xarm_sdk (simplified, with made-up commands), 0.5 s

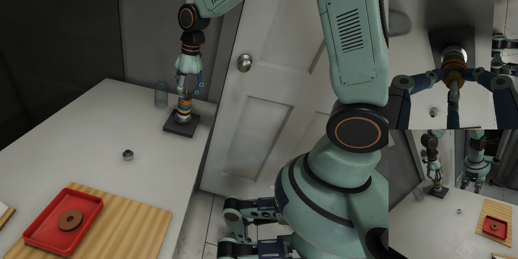R 427 -176 149, 0 0 -100, -80 61 0, 33, tips 0 -25 147, 21 12 146, -21 12 146. Base. Camera 282 487 521, 11 -78 -62, -96 -23 13
arm.set_servo_cartesian([427.1, -176.1, 149.4, 180.0, 0.2, -127.3])
arm.set_gripper_position(196)
arm.move_thumb(0.0, -24.6, 146.8)
arm.move_index(21.1, 11.9, 146.4)
arm.move_middle(-21.3, 12.0, 146.4)
base.move(0.0, 0.0, 0.0)

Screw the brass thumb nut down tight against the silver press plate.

arm.set_servo_cartesian([427.2, -176.2, 149.4, 180.0, 0.2, -130.4])
arm.set_gripper_position(127)
arm.move_thumb(0.0, -15.9, 146.9)
arm.move_index(19.3, 12.0, 146.7)
arm.move_middle(-14.5, 8.5, 146.5)
base.move(-0.2, 0.0, 0.0)
